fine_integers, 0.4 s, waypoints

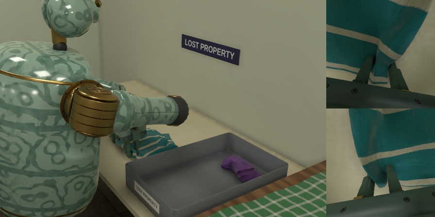R 382 127 14, 5 0 -100, 100 1 5, 24. L 394 270 13, 5 1 -100, -100 0 -5, 34. Base. Camera -215 -983 704, 51 77 -37, 84 -55 1
38221,12708,1351,21882,22118,539,2417,39407,26999,1339,-21997,21912,-444,3360,0,0,0

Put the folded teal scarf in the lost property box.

40155,12627,826,21962,22036,426,727,41312,27080,924,-22108,21871,-429,1347,14,11,1
